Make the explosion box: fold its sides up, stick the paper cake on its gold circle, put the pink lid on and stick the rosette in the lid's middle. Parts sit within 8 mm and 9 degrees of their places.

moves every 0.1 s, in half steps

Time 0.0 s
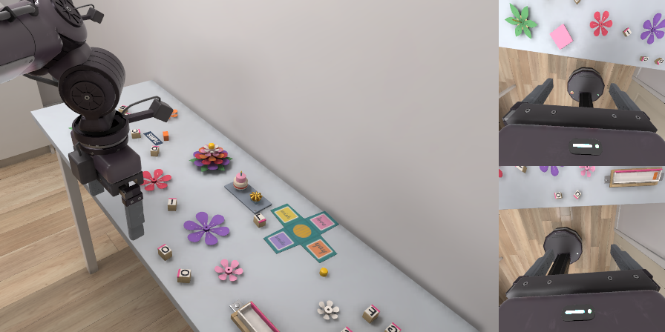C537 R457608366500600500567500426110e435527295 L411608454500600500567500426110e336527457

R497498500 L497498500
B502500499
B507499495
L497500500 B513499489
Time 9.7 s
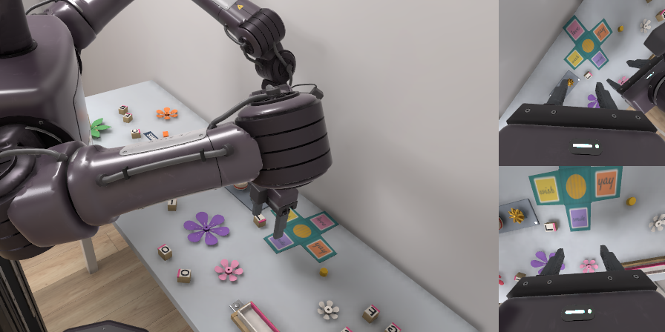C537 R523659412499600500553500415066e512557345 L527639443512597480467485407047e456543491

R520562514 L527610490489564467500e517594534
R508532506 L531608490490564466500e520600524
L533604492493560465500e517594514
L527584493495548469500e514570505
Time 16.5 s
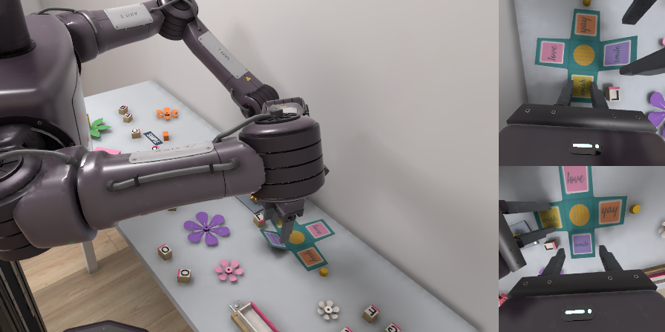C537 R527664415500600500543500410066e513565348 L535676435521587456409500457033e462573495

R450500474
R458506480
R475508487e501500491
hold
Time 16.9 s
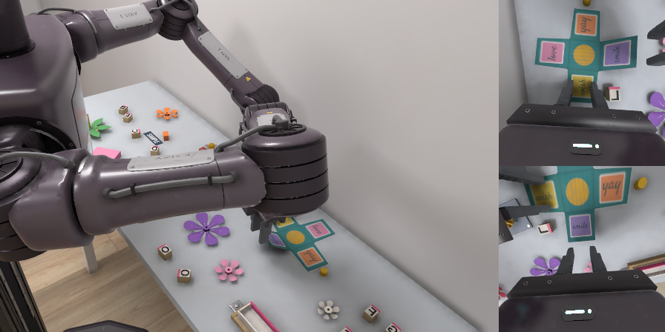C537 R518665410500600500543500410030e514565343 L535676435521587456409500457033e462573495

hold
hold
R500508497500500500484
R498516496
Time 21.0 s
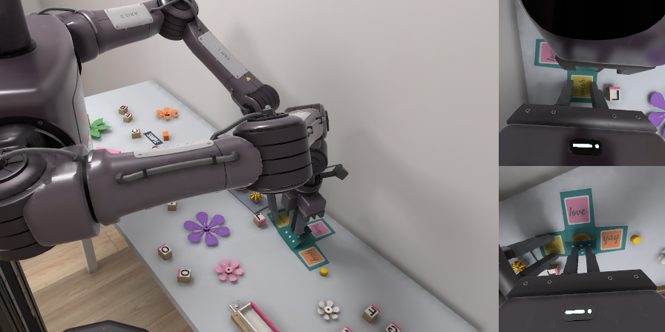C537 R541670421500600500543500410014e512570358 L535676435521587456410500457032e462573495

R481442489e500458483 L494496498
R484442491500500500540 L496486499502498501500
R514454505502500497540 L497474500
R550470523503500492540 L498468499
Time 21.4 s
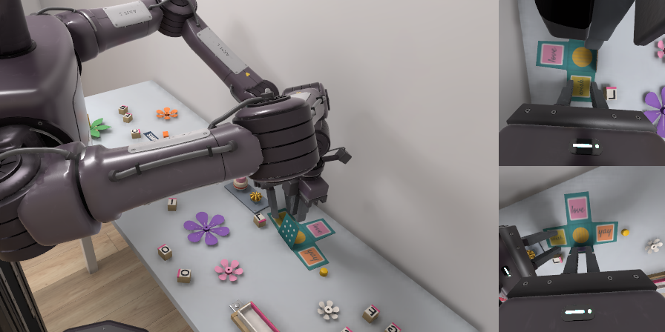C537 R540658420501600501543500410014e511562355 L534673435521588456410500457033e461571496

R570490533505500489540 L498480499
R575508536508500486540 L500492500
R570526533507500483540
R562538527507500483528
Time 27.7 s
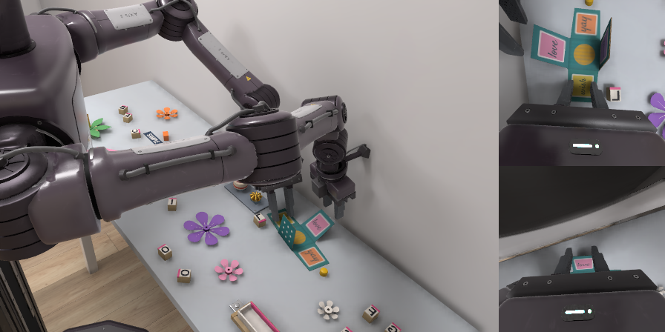C537 R564664433524596512544500410030e509573364 L535676436521587456410500456033e462574495

hold
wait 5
R500500497
hold
hold
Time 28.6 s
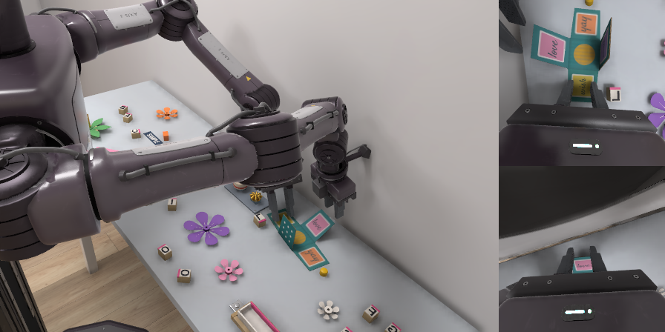C537 R565664433525596513544500410030e510573364 L535676436521587456410500456033e462574495

hold
R498506496500500500484
R499512494500498500500
R498522496
R495526494
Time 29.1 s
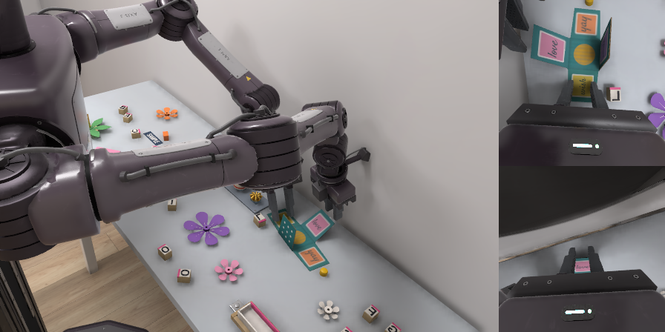C537 R565667433525596513545500411016e510574364 L535676436521587456410500456033e462574495

R483508490
R473486483
R462484480
R459494478498500503500
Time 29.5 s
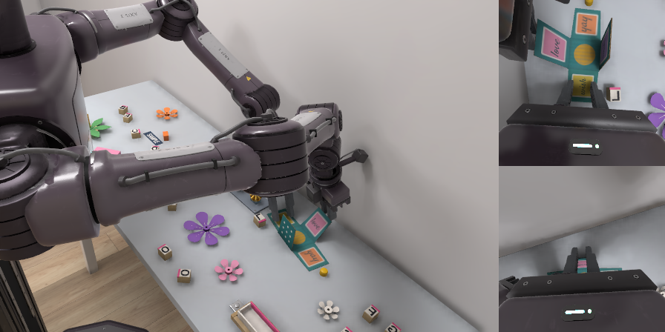C537 R562666431526596513545500411014e512572359 L535676436521587456410500456032e462574495

R450500474491500516500
R442502471485500528500
R447508472483498534500
R451512475484500533500
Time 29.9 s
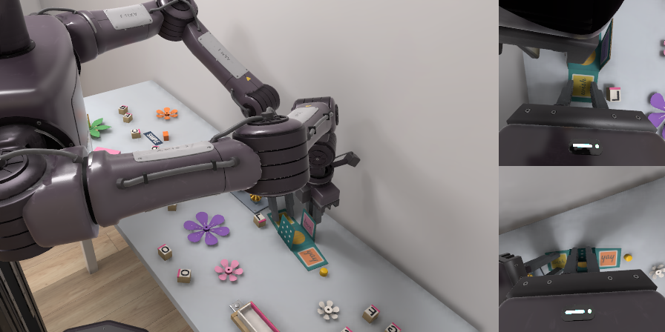C537 R551665426513599506545500411014e511572360 L535676436521587456410500456033e462574495

R459520478490500520500e492508521
R467526481e501506496
R476530483e504516491
R484530488e502520494
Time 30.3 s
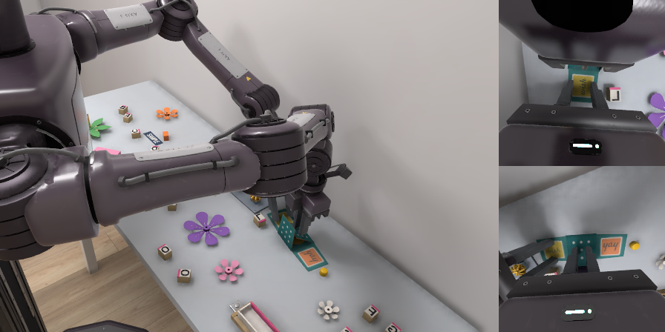C537 R543671422500600500545500411014e511574360 L535676436521587456410500456033e462573495

R490526493
R495520497
R498506499
hold
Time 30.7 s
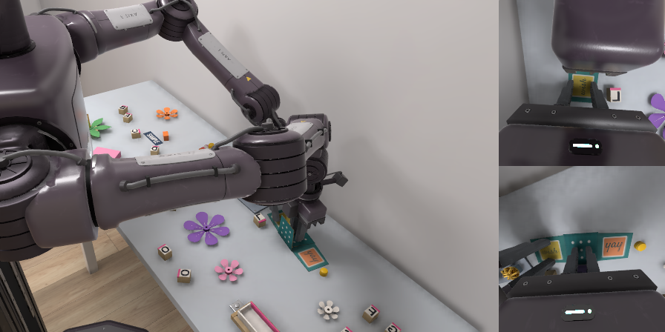C537 R542675421500600500545500411014e511576359 L535676436522587456410500456033e462574495

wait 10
R498502499
R500490500
R502474501
R508456503
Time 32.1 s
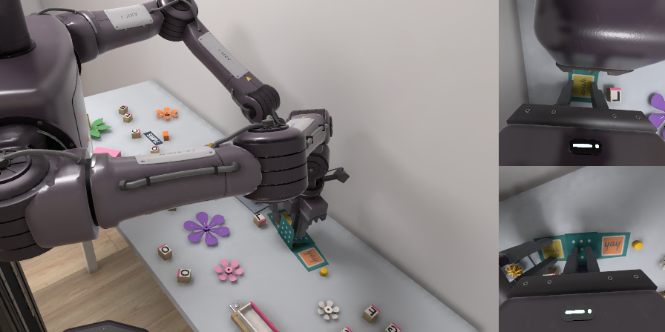C537 R542672421500600500545500411014e511575359 L535676436522587456410500456033e462574495

R512446504 L496504499
R517440507 L496490499
R518442503500496500540 L496474499500498500500
R515452479500474500540 L498452496
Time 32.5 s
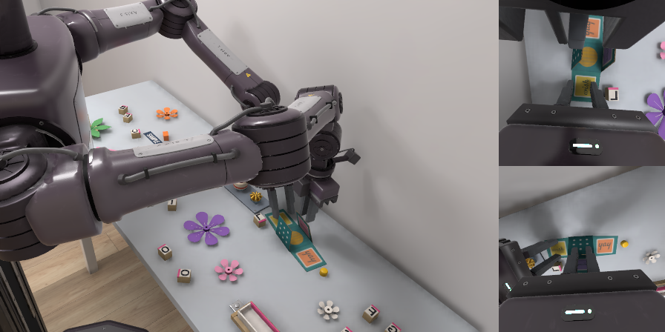C537 R546661423500600500546500411014e511569360 L535673436522587456411500455033e461573496

R514466453500450500540e504466473 L497442493498500499522e493470507
R513484440500434500540e504468466 L498438489495500497500e490472507
R512496442500426500540 L500442486492500497500
R512502445500422500535 L506448477489500495500
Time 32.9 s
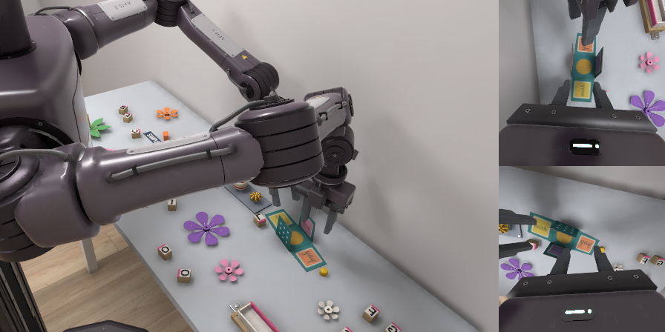C537 R549656412500600500581500441046e512561351 L535661434524585453411500455044e458567499

R514504446500422500500 L514456470487500493500
R511510451500422500500 L517476458487500493500
R507518459500422500500 L522494449489500495500
R505530472500422500500e505516493 L519504457492500497500
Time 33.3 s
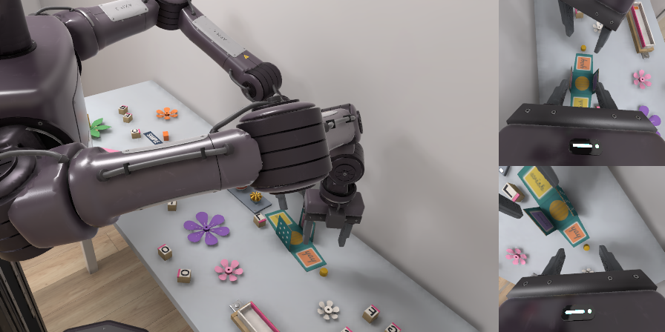C537 R552660401500600500600500504066e512558345 L540655424527579445411500455055e459568498

R502542484500426500500e508534503 L514504470497500498500
R500540493500440500500e506532509 L506502485
R500528497500456500500e504528508
R497514500500476497500e503520507
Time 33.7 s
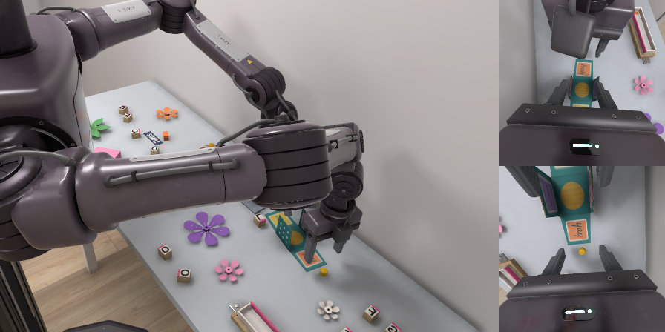C537 R553667400500600500590500544066e514564344 L541656422528579445411500455055e461570496

hold
R497498498500500500500
hold
R498498499500500500500
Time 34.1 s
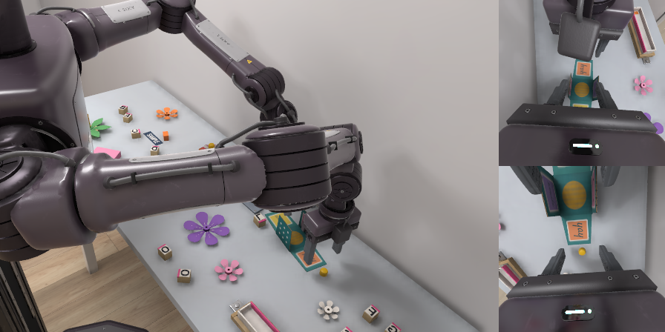C537 R553667400500600500589500545066e514564344 L541656422528579445411500455055e461570496

R497502498 L497500498
R491520496 L492504497
R486538495500502500500 L489508495500502500500
R490540497 L492510497
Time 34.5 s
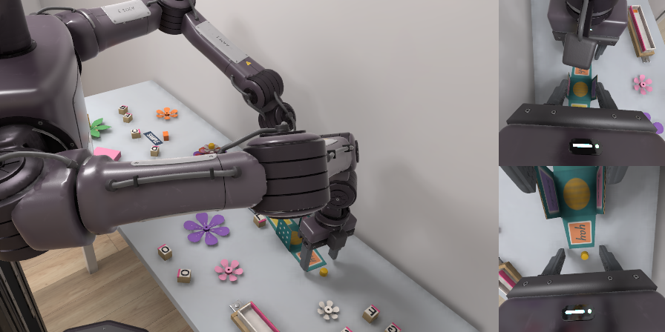C537 R551672400500600500590500545066e514567344 L540657421528579445411500455055e461570496

R496530499 L497512498
R497520498 L498508499
R497514498
L498500499
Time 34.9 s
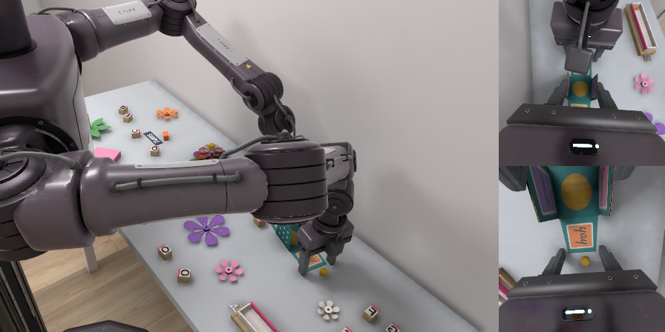C537 R551677400500600500590500544066e514570345 L540659421527579445410500456055e461571496

L498500499
hold
R497504498500500500487
hold
hold
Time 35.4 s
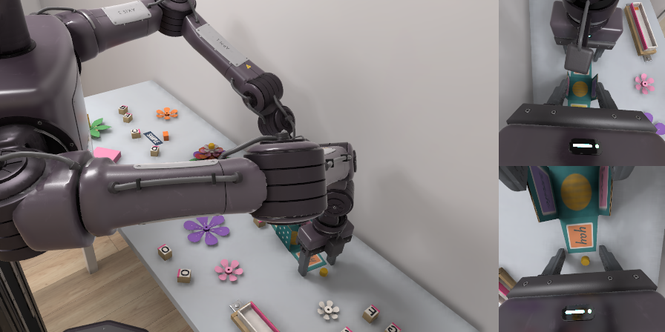C537 R551677400500600500590500544059e514570345 L540659421527579445410500456055e461571496

hold
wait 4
R498500499
R498494499
R497488500
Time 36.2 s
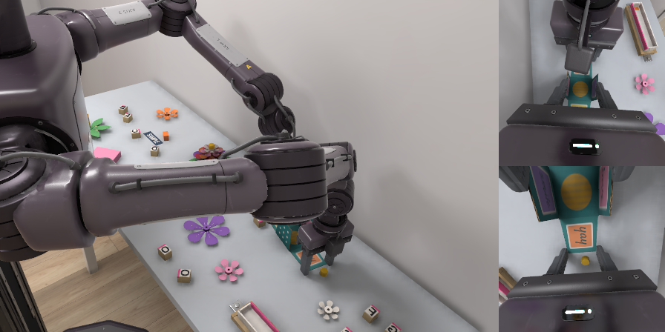C537 R551676400500600500590500544055e514570345 L540659421527579445410500456055e461571496

R497480500
R493474503500500500497
R493470507 L497500498
R492468511 L497502498
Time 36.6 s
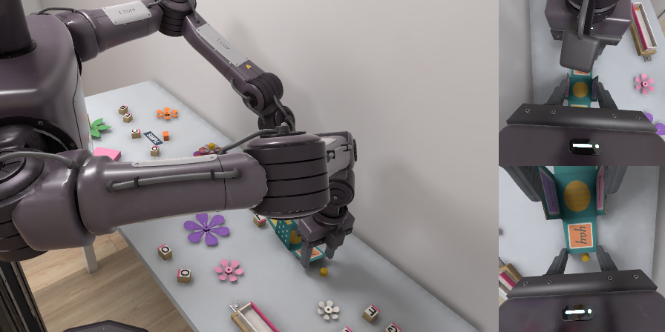C537 R550671401500600500590500544055e514567344 L540659421528579445410500456055e461571496

R488470516 L498504499
R486472522 L498504499
R484474526
R486480527 L497506500
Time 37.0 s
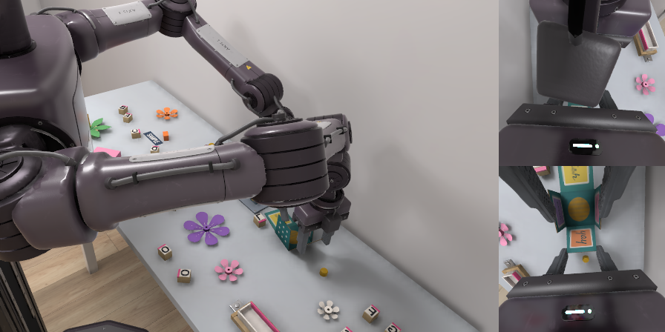C537 R548665406500600500590500544055e514564346 L540659421528578445410501456055e461572496

R486488522500500500511
R491494513
hold
hold
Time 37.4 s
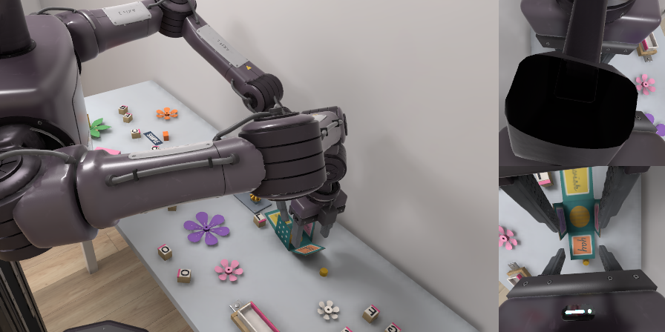C537 R547664409500600500590500544066e513564349 L540659421528578444410500456055e461572496

R499498494502500501464 L496506499
R510496475506500502500
R520496455509500504500e505498455
R523502447513500507500e504500449
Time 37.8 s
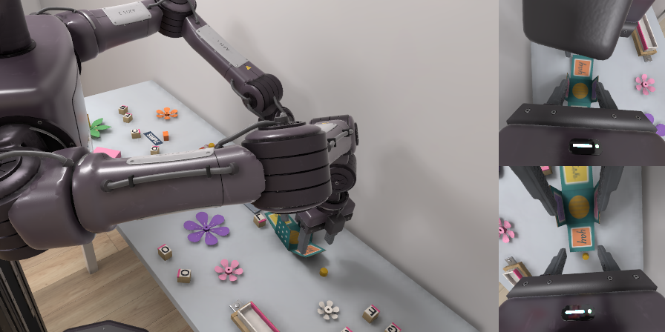C537 R549664402498600505590500544053e514564343 L540659421528578444410500456055e461572496

R519508457513500507500
R511508474508500503500
hold
hold
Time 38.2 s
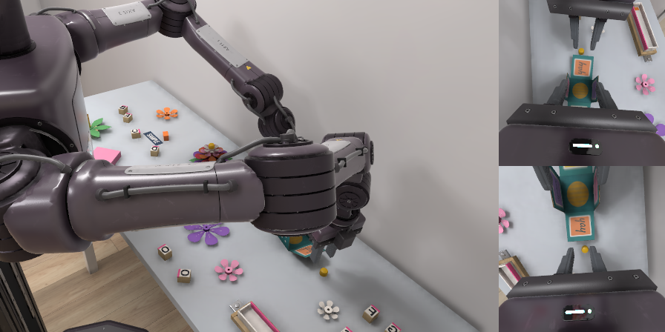C537 R552665398495599510590500544030e514564336 L540659421528578444410500456055e461572496

L497506500
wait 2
R498498499
hold
R497498500
R499498502
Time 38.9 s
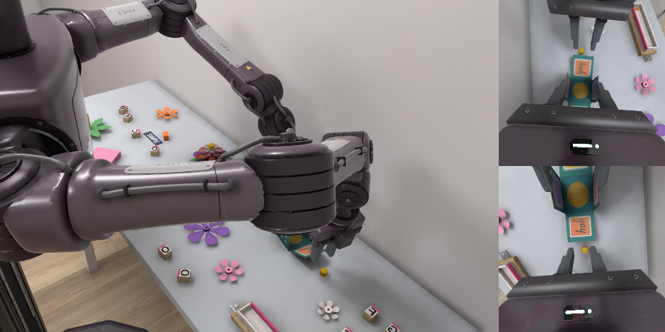C537 R552665398496599509590500544030e514564336 L540659421528578444410500456055e461572496

hold
R498498499
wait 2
R497508498502500501484
R496518499503502502500
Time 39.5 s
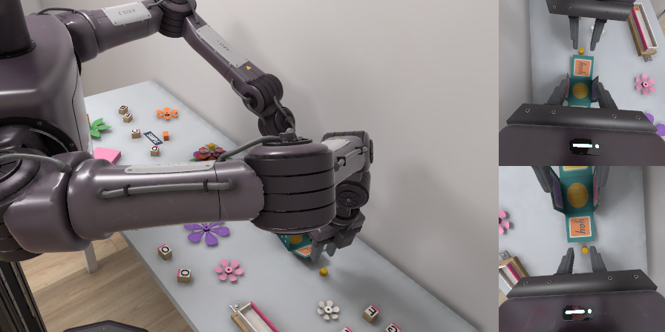C537 R552666398495599510590500544030e514565336 L540659421528578444410500456055e461572496

R496528499503502502500
R496526502506500502500
R490506517512500504500
R481484533517500507500
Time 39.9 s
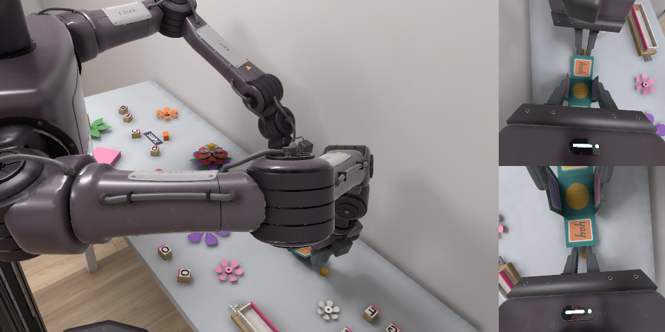C537 R551670400493599515590500543014e515568334 L540659421528578444410500456055e461572496

R478480538519500508500
R478488541519500508500
R479492539519500511500
R478492541519500511500
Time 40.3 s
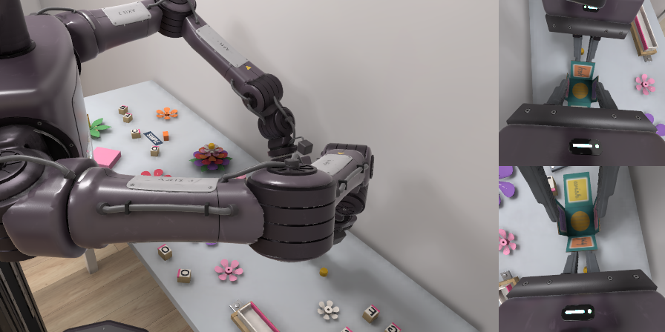C537 R546667409486595529590500544014e515571332 L540659421528578444410500456055e461572496

R476494544
R475500546504500501500
R475512546e500508537
R478522541
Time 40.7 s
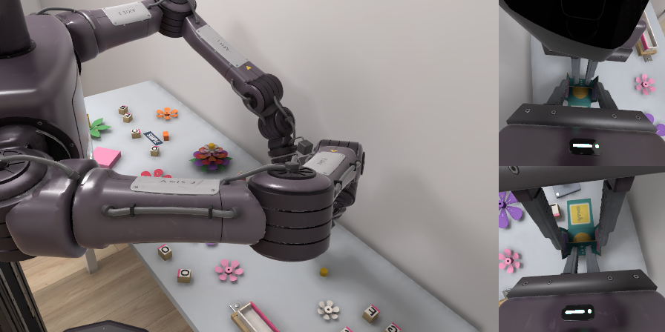C537 R541668418484593534590500543014e515573335 L540659421528578444410500456055e461572496

R482528532
R488530521
R493524510
R496518502
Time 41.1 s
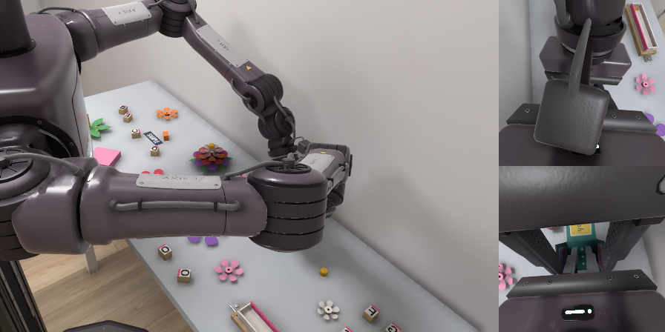C537 R539674424484593534590500543014e515577341 L540659421528578444410500456055e462572496

R498508499
hold
hold
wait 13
R500502497
